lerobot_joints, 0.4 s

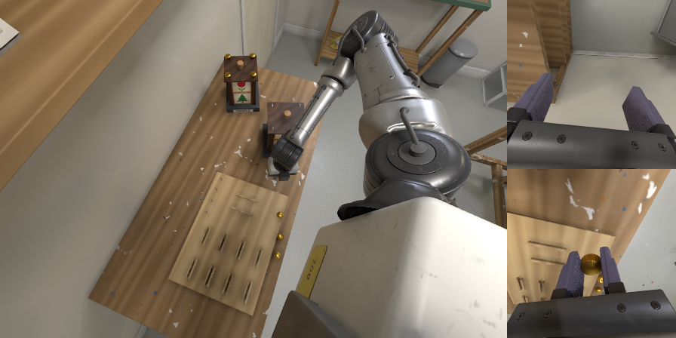R joints 65 73 -125 135 36 -59 -41, 220 -323 160, 1 1 -100, -85 -53 -1, 25. L joints 74 101 -102 122 77 -66 24, 279 518 287, 0 0 -100, 0 100 0, 94. Torso joints 618. Base. Head -62 68. Camera 186 -50 861, 17 -33 -93, -89 -46 0
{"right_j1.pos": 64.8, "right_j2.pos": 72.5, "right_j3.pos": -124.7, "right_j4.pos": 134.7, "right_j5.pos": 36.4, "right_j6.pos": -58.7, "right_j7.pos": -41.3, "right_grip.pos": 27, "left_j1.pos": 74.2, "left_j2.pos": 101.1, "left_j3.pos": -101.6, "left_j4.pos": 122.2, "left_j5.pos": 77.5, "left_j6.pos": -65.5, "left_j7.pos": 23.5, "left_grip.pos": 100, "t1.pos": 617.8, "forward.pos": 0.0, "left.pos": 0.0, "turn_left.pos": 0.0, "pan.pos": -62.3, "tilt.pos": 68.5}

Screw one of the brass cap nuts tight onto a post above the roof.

{"right_j1.pos": 75.3, "right_j2.pos": 91.6, "right_j3.pos": -121.0, "right_j4.pos": 135.1, "right_j5.pos": 54.3, "right_j6.pos": -58.9, "right_j7.pos": -74.9, "right_grip.pos": 0, "left_j1.pos": 74.1, "left_j2.pos": 101.1, "left_j3.pos": -101.6, "left_j4.pos": 122.2, "left_j5.pos": 77.4, "left_j6.pos": -65.6, "left_j7.pos": 23.6, "left_grip.pos": 100, "t1.pos": 617.7, "forward.pos": -0.1, "left.pos": -0.1, "turn_left.pos": 0.0, "pan.pos": -62.3, "tilt.pos": 68.5}
